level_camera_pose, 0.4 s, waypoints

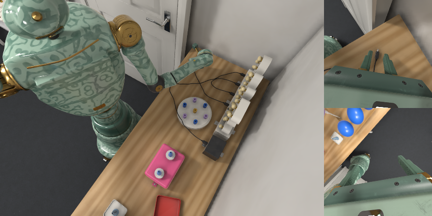R -648 634 -144, 0 100 0, -88 0 -47, 110. L 184 1030 760, -11 87 49, 98 0 22, 32. Base. Camera 1102, -2 91 41, 100 2 0
R338658214500600500412500453110 L546757440489587549598500522032 B500500500

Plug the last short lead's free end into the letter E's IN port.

L546773440487587548597500525032
